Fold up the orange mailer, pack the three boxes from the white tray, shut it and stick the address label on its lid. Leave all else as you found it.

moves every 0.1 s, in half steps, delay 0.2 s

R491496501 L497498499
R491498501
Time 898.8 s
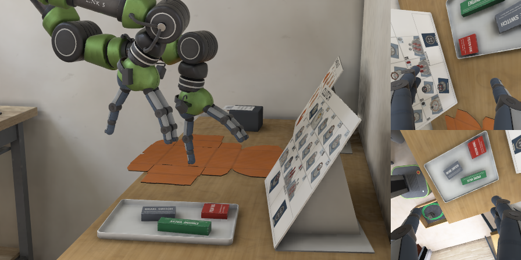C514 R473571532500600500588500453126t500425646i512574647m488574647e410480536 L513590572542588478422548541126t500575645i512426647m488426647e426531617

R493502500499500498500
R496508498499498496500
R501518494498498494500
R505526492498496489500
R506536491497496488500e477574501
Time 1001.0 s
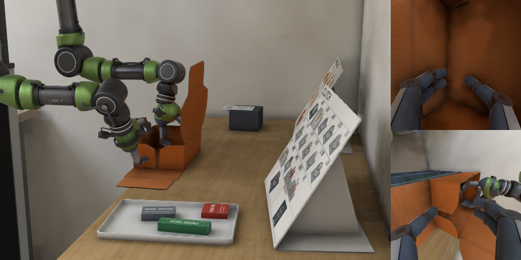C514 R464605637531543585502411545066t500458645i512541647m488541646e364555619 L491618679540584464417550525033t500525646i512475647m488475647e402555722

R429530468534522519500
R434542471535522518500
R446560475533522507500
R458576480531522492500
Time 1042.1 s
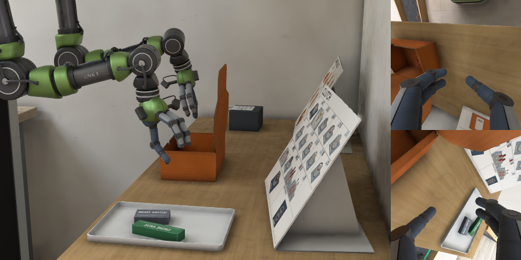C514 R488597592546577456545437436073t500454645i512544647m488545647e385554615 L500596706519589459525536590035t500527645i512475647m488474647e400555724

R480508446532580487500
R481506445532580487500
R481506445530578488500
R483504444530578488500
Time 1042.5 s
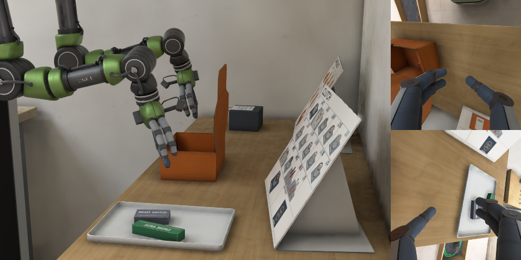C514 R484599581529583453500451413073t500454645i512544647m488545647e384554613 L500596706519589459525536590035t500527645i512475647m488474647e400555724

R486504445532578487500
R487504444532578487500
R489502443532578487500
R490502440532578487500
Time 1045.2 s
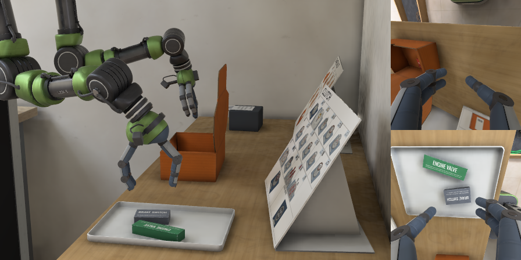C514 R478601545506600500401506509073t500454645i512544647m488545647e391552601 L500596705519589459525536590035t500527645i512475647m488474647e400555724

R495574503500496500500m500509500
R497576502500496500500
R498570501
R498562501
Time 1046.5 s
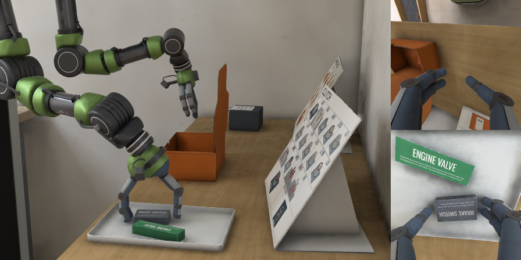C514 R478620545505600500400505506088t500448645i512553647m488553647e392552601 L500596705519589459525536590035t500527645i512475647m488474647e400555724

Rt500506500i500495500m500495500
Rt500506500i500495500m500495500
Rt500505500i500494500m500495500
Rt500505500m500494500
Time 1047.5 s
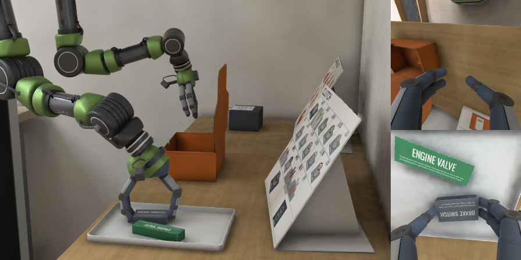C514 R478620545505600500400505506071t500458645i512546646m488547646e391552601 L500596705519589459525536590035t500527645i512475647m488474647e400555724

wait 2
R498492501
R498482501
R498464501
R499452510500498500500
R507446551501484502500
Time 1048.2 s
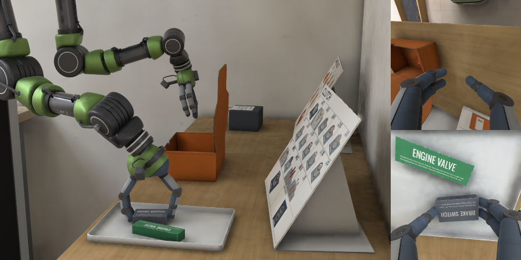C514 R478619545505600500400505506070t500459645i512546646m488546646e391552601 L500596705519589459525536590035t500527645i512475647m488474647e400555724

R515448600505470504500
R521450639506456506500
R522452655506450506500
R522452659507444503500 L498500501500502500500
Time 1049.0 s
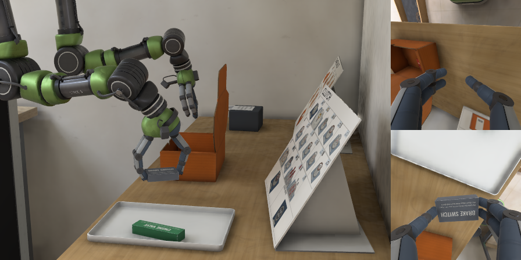C514 R483603580500600505406502466069t500459645i512546646m488546646e389554609 L500596705518589459526536590035t500527645i512475647m488474647e400555724

R521458661508436497500
R522468662505430497500
R523476664499426496500
R524484666497422492500
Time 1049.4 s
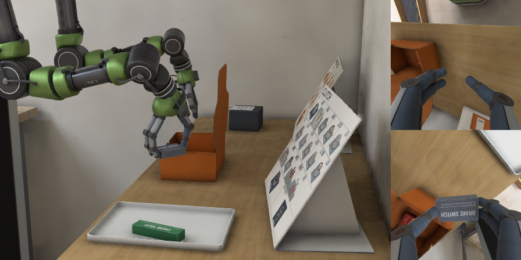C514 R487596607499600508424504435069t500459645i512546646m488546646e392553612 L500596705518589459526536590035t500527645i512475647m488474647e400555724

R525488667496422491500
R525492667499424491500
R523498657499430491500
R516524613501452494500
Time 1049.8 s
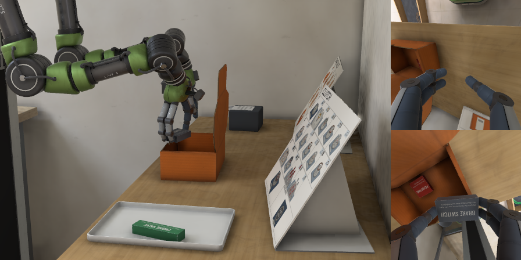C514 R490593630499600506454505411069t500459645i512546646m488546646e397552615 L500596706518589459526536590035t500527645i512475647m488474647e400555724

R508554564501474497500
R501580523
R499588506502498499500
R497588499
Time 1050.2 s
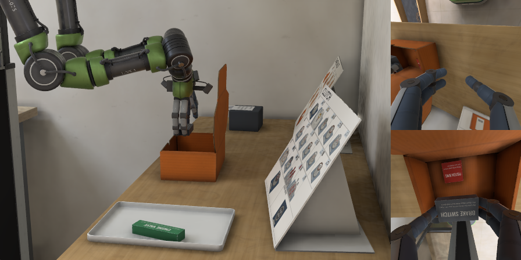C514 R494598652500600505484505401069t500459645i512546646m488546646e405549621 L500596706518589459526536589035t500527645i512475647m488474647e400555724

R497582499
R498574501
R498562501
R498542501
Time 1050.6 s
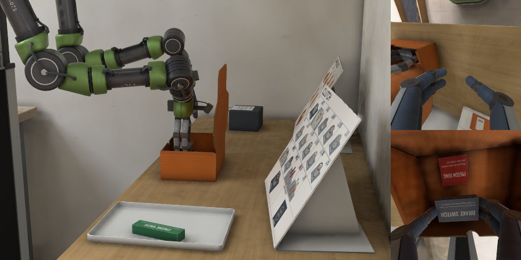C514 R494613652501600505485505401069t500459645i512546646m488546646e405549621 L500596706518589459526536590035t500527645i512475647m488474647e400555724

hold
hold
hold
hold
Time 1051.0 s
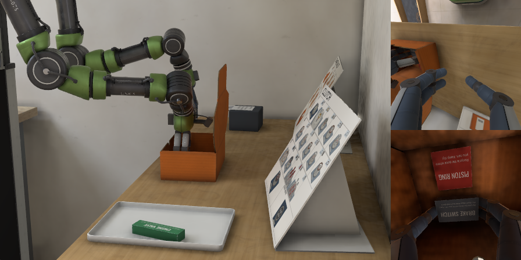C514 R494620653501600505485506401069t500459645i512546646m488546646e406549621 L500596706518589459526536589035t500527645i512475647m488474647e400555724

hold
hold
R499498498
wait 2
Rt500505500i500496500m500496500
Rt500499500i500500501m500500501
Rt500498500i500502500m500502500
Rt500497500i500503500m500503500
Rt500497500i500504500m500504500
Rt500490500i500507500m500507500
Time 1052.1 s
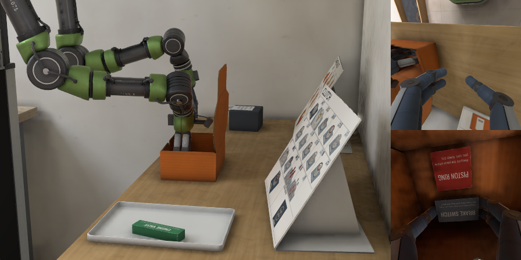C514 R494620652501600506485506401073t500457645i512548647m488548647e406549621 L500596706518589459526536589035t500527645i512475647m488474647e400555724

Rt500490500
Ri500502500m500502500
hold
hold
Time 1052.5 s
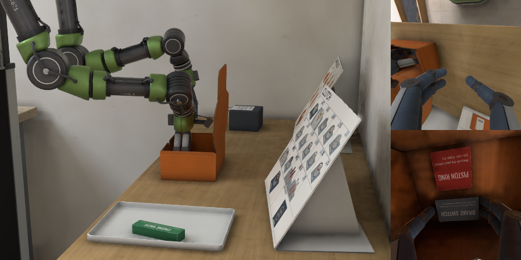C514 R494620652501600506485506401089t500448645i512554647m488554647e406549621 L500596706518589459526536589035t500527645i512475647m488474647e400555724

R497494499
R496486498
R498466497
R498438497
R498410497
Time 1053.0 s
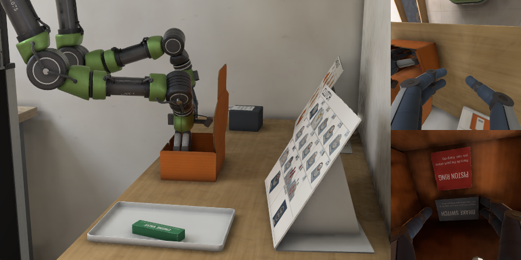C514 R494618652501600506485506401090t500446645i512553647m488553647e406549621 L500596706518589459526536589035t500527645i512475647m488474647e400555724

R496388498
R495378496
R495376496
R494402468497502499500
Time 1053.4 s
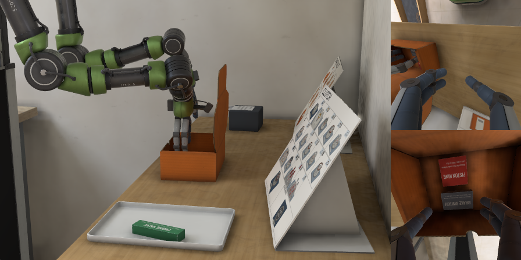C514 R494604652501600506485506401090t500446645i512553647m488553647e404550620 L500596706518589459526536589035t500527645i512475647m488474647e400555724

R489446417493506497500
R483488368488512493500
R478510338487514492500
R477516332486516490500
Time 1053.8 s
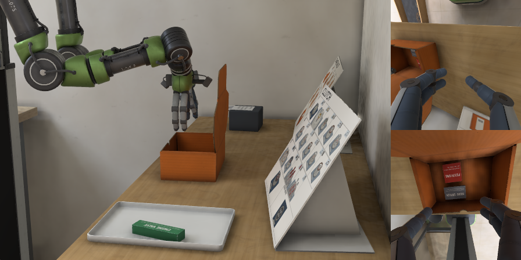C514 R493590647502600504484505401090t500446645i512553647m488553647e404550619 L500596706518589458526536589035t500527645i512475647m488474647e400555724

R475516330486516490500
R477518332485516491500
R477518332485516491500
R478518333485516491500
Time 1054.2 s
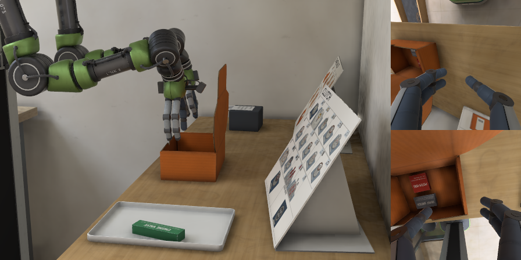C514 R490592620508600497475499403090t500446645i512553647m488553647e397552614 L500596705518589459526536589035t500527645i512475647m488474647e400555724

R478518333485516491500
R478518331483516489500
R477518332485516491500
R478516331483516489500
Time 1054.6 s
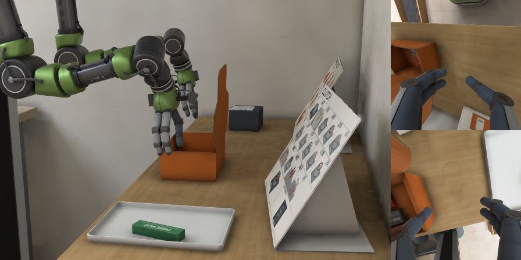C514 R486595589513598487465492407090t500446645i512553647m488553647e393553608 L500596706518589458526536589035t500527645i512475647m488474647e400555724

R478516333485514491500
R479516332483514489500
R478518333485516491500
R479516339486516490500
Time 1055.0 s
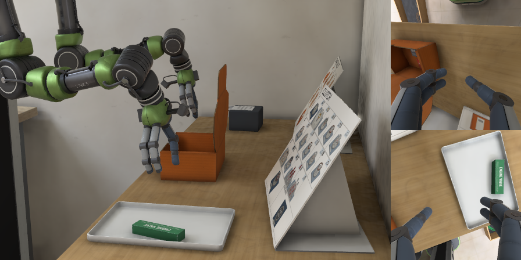C514 R483598560517596478457487411090t500446645i512553647m488553647e394552602 L500596705518589459526536589035t500527645i512475647m488474647e400555724

R479514354487514492500
R485510388488510493500
R489504436492506495500
hold
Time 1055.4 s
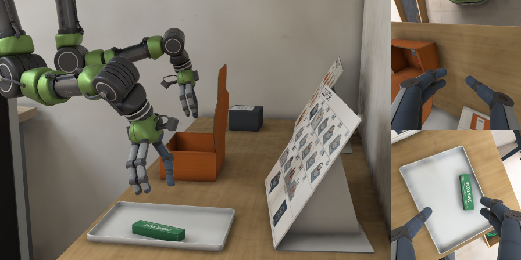C514 R480601534520593470449484416090t500446645i512553647m488553647e397549593 L500596705518589459526536590035t500527645i512475647m488474647e400555724

R497498495
R498498501
hold
hold
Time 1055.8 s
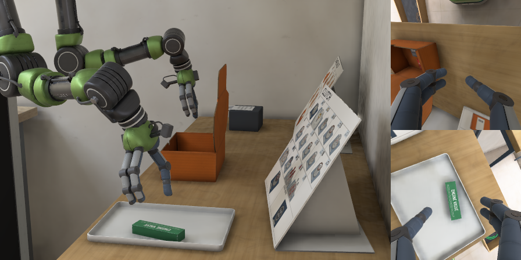C514 R479602528520592467447482417090t500446645i512553647m488553647e397549592 L500596705518589459526536590035t500527645i512475647m488474647e400555724

hold
hold
R499498503
hold
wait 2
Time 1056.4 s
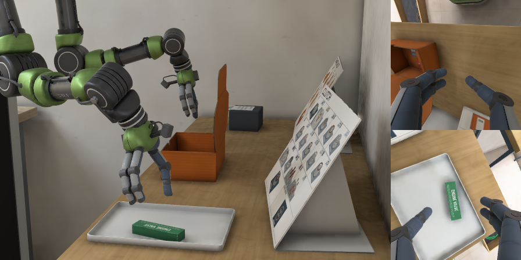C514 R480602528520592467447482417090t500446645i512553647m488553647e397549592 L500596705518589459526536590035t500527645i512475647m488474647e400555724

R502524499t500505501i500496500m500496500
R507552496t500513501i500488500m500488500
R510570493t500513500
R509572492t500511500i500488500m500488500
R507568493t500511500i500488500m500488500
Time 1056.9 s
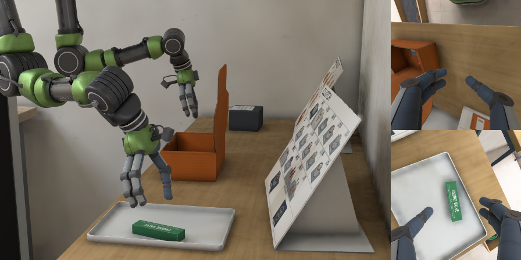C514 R480605528520592467447482417082t500451646i512549647m488550647e398549592 L500596705518589459526536590035t500527645i512475647m488474647e400555724

R505560492t500505500i500490500m500489500
R501540494t500505500i500495500m500495500
R499520498i500499500
Rt500506499i500497499m500497499
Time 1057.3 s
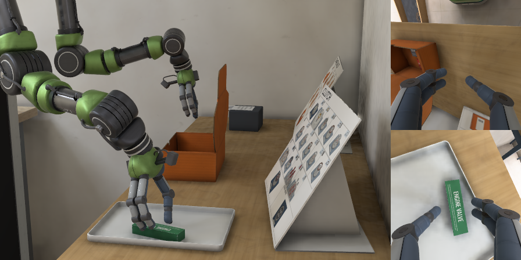C514 R482617526520592467447482417054t500464646i512535647m488535647e400547589 L500596705518589459526536590035t500527645i512475647m488474647e400555724

Rt500509499i500494499m500494499
Rt500510498i500493499m500493499
Rt500498501i500500501m500500501
Rt500502502i500496501m500496501
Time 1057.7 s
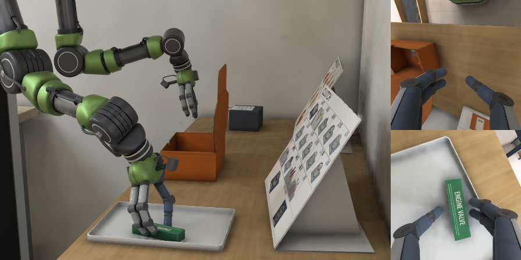C514 R482619526521592468447483417045t500469645i512531646m488531646e401547589 L499596706518589459526536589035t500527645i512475647m488474647e400555724

Rt500502502i500496501m500496501
Rt500503501i500495500
Rt500505500i500494500m500494500
Rt500505500i500494500m500494500
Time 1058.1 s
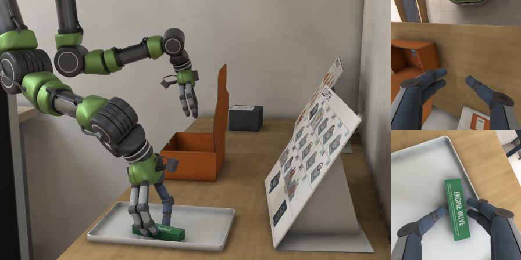C514 R482619526521592468447483417035t500474645i512526647m488526647e401547589 L499596706518589459526536589035t500527645i512475647m488474647e400555724

Ri500494500m500494500
Rt500499500i500499499m500498499
Rt500503499i500497499m500497499
Rt500507498i500495498m500495498
Rt500509497i500493498m500493498
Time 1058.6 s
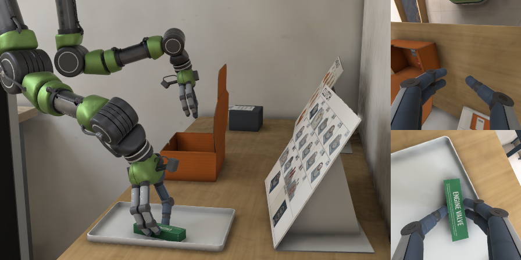C514 R482619526521592467447483417028t500477645i512522647m488522647e401547589 L500596706518589459526536590035t500527645i512475647m488474647e400555724

hold
Rt500508498
Rm500493498
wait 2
R497494499
R497484499
R498466501
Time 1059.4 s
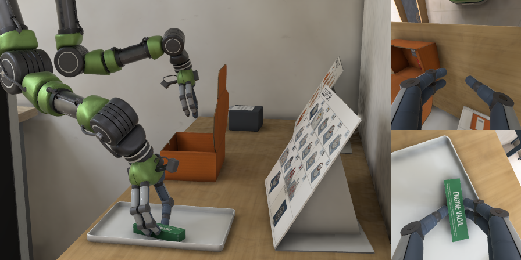C514 R482619526521592467447483417026t500479645i512521646m488521647e401547589 L500596705518589459526536590035t500527645i512475647m488474647e400555724

R499452510500498500500t500505499i500496499m500495499
R505448556500496500500
R510452608500492500500
R516458649500488500500
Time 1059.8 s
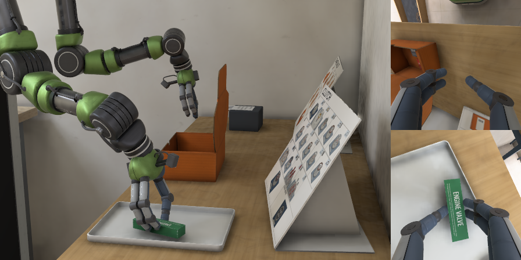C514 R482615526520592467447482417026t500478645i512521646m488521647e400547589 L500596705518589459526536590035t500527645i512475647m488474647e400555724

R517460666500486500500t500506498i500495499
R517460670501486502500t500507498m500494498
R519462669503486501500t500508497i500494498m500493498
R518462667503484501500
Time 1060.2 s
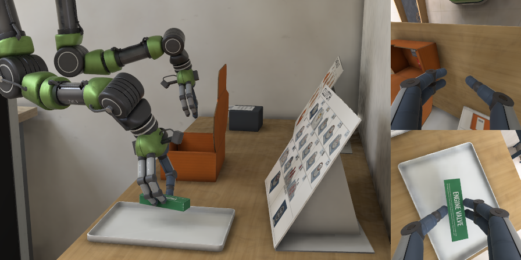C514 R485607550522592468453482414026t500478645i512521647m488521647e392552603 L500596705518589459526536590035t500527645i512475647m488474647e400555724

R517464666502484499500i500493498
R517464666502484499500t500508498
R516464668502484499500
R518464667502484499500
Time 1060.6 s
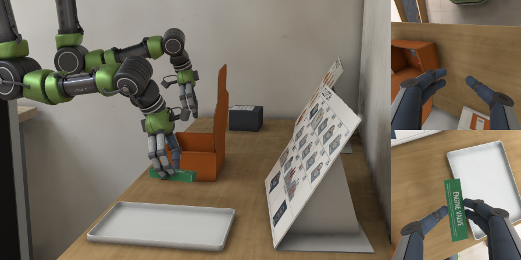C514 R488601577524593471460482410025t500478645i512521646m488521647e387554611 L500596705518589459526536590035t500527645i512475647m488474647e400555724

R517466670503484498500
R519472669502484499500
R517480670502482499500
R517486670500482500500
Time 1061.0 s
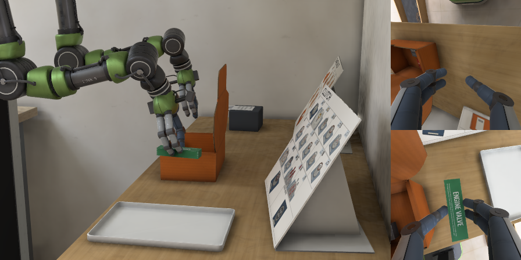C514 R492596605527592474468483407025t500478645i512521646m488521647e386554615 L500596706518589459526536590035t500527645i512475647m488474647e400555724

R516494661499484498500
R515522612499488498500
R514554555
R513578508
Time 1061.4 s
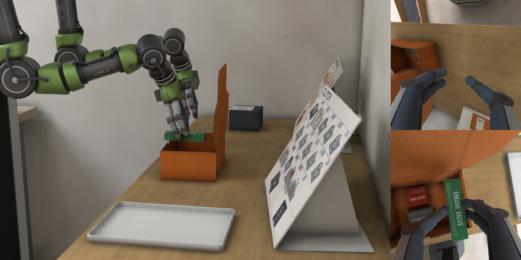C514 R494594630530592475476482405025t500478645i512521646m488521647e389554618 L500596706518589459526536590035t500527645i512475647m488474647e400555724

R512586490
R510584486
R510578489
R509570492
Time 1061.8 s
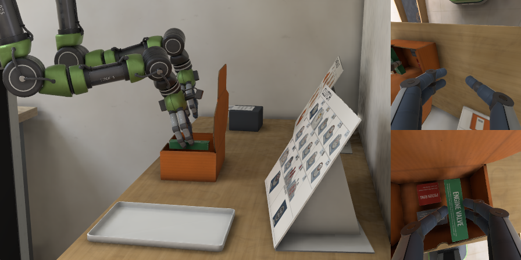C514 R497606636531592476479482404025t500478645i512521646m488521647e391553619 L500596706518589459526536589035t500527645i512475647m488474647e400555724

R507560493
R506538494500500500500
R499520496
Rt500505499i500496499m500495499
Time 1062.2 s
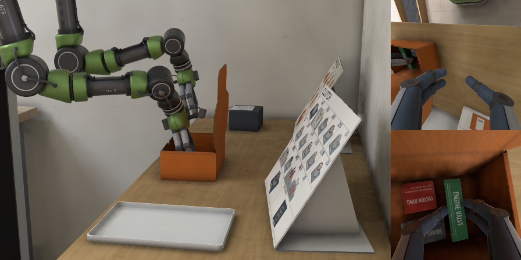C514 R499618635531592476479482404025t500478645i512521646m488521647e394553619 L500596706518589459526536589035t500527645i512475647m488474647e400555724

R497500499
hold
Rt500506498
Rt500503499i500498499m500498499 L499494496499496498500t500508500i500491500m500492500
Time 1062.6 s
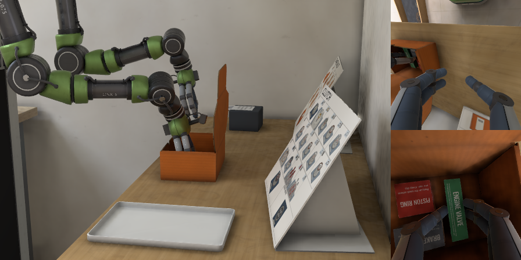C514 R499619635530592476479482404026t500478645i512521646m488521647e394553619 L500596706518589459526536589035t500527645i512475647m488474647e400555724

Rt500501500i500499500m500500499 L502484484496488498500t500510500i500489500m500490500
R497494499t500498500i500501500m500502500 L504474476492482495500
R496488501t500497500i500503500m500503500 L505470471490478495500
R492468503t500496500i500504500m500504500 L506468470488476496500
R488440508t500492500i500508500m500508500 L505468468488476496500
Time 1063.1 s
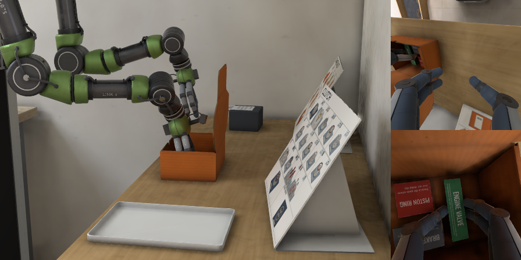C514 R499619635530592476479482404029t500477645i512522647m488523647e394553619 L500593703523588458521538590053t500536645i512465647m488466647e400555723

R485414510 L506468470488476496500
R482392512 L506468470488478496500
R480382513m500502500 L506468470487478494500
R478380514 L506468470488478496500
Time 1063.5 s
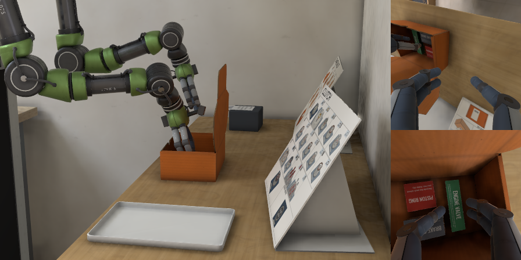C514 R498609636531592476479482404043t500469645i512529647m488530647e391553619 L502588698531584456509544589054t500536645i512464647m488465647e401555723

R480402510497490499500 L506468470487478494500
R486440500491470497500 L508466468486478497500
R489474490485450495500 L508466468485478495500
R492494484482440495500 L508466468486478497500
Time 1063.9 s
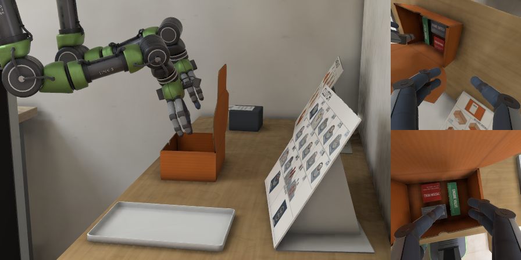C514 R495591638532592477482482403045t500468645i512531647m488531647e390553619 L504583693539580454499550587054t500536645i512464647m488465647e402555723

R492500481481436493500 L506466470487478494500
R494500483481436493500 L506466470487478494500
R494500483481436493500 L506468470485478495500
R494500483483436492500 L506468470485478495500
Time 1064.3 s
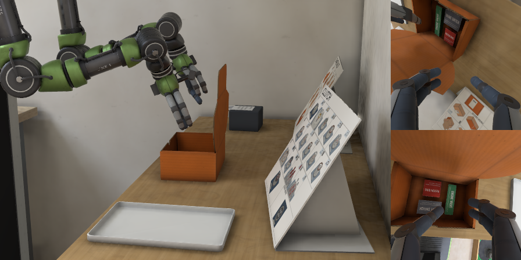C514 R494590636542588480513472405045t500468645i512531647m488531647e389554618 L506577688547575454489557582054t500536645i512464647m488465647e403555722

R494500483482436490500 L508466468485478495500
R494500483482436490500 L508466468485478495500
R494500483480436491500 L509466470485478495500
R494500483480436491500 L509466470483480496500
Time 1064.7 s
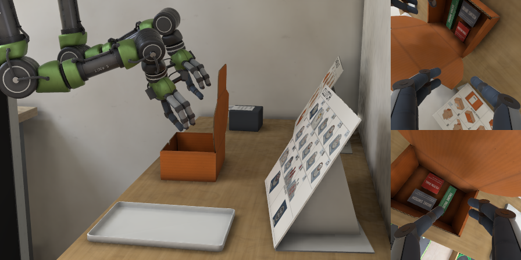C514 R494589633553584488545461419045t500468645i512531647m488531647e388554617 L507572683555570454481564575054t500536645i512464647m488465647e405555721

R495500482479436490500 L508466471483480496500
R496500483480436487500 L508466471483480496500
R496500483479438485500 L508466471485480495500
R498500482480438484500 L509464470485480495500
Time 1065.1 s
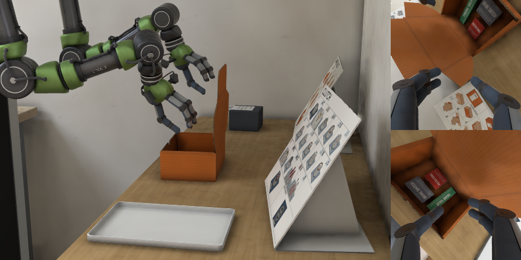C514 R493590630559580500567450445045t500468645i512531647m488531647e387554617 L509567678562565455474571566054t500536645i512464647m488465647e407555720

R498500482480438484500 L509464470485480495500
R498500482479438485500 L509466470483480496500
R498500482477438486500 L509466470483480496500
R497500485477438486500 L509466470483480496500
